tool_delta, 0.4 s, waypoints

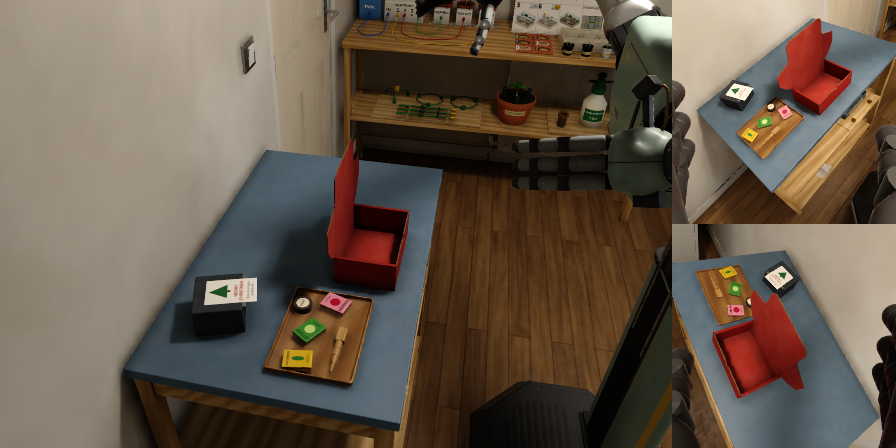R 230 405 1205, -69 59 -42, -71 -42 57, 126, tips 0 -75 145, 23 74 147, 0 74 147, -23 74 147. L 295 403 655, -54 45 71, 84 26 47, 126, tips 0 76 145, 23 -74 147, 0 -74 147, -23 -74 147. Base. Camera 977, -1 61 79, 100 1 0

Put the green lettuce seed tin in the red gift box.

R494508504501500501500 L504498509499499500500 B562460483
